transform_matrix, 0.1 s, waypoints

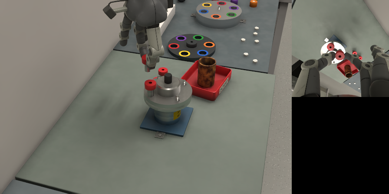R 599 -95 195, 1 0 -100, 63 -77 1, 23, tips 0 -26 175, 30 99 175, 0 21 177, -30 100 174. Camera 325 706 711, 26 -75 -61, -95 -31 -2
matrix: 0.773 0.634 0.008 0.599 0.634 -0.773 -0.001 -0.095 0.005 0.006 -1.000 0.195; gripper: 0.023; thumb: 0.000 -0.026 0.175; index: 0.030 0.099 0.175; middle: 0.000 0.021 0.177; ring: -0.030 0.100 0.174

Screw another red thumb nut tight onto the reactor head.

matrix: 0.757 0.653 0.000 0.573 0.653 -0.757 0.000 -0.106 -0.001 0.000 -1.000 0.203; gripper: 0.009; thumb: 0.000 -0.012 0.170; index: 0.030 0.098 0.175; middle: 0.000 0.000 0.169; ring: -0.030 0.097 0.175
